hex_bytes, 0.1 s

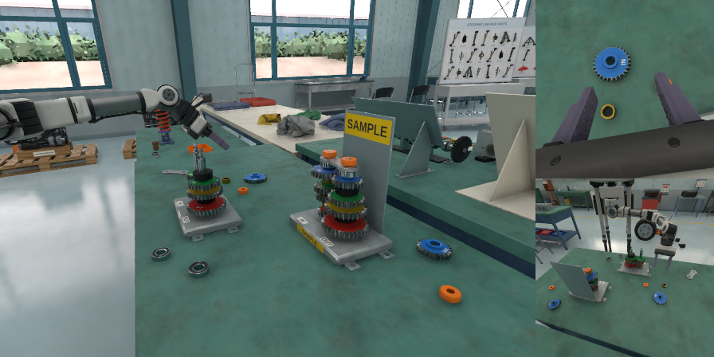R -156 228 969, 68 70 22, 32 -2 -95, 63. Base. Camera 389, -1 35 94, 100 3 0

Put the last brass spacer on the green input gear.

77B7408B78247FC7D26D2800800800
